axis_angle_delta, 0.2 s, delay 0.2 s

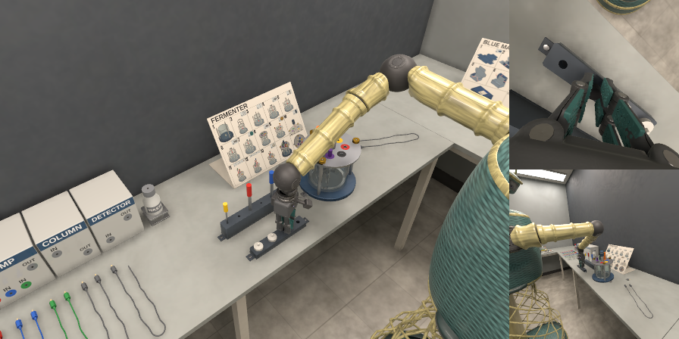R 609 206 51, -1 1 -100, -40 92 1, 15. Base. Camera -34 775 1112, 60 -42 -68, -59 -80 -3

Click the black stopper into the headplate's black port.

position: 0.5 -3.0 6.0; rotation: -0.20 0.01 -0.98 2.4; gripper: 0.0
base: 0.0 0.0 0.0
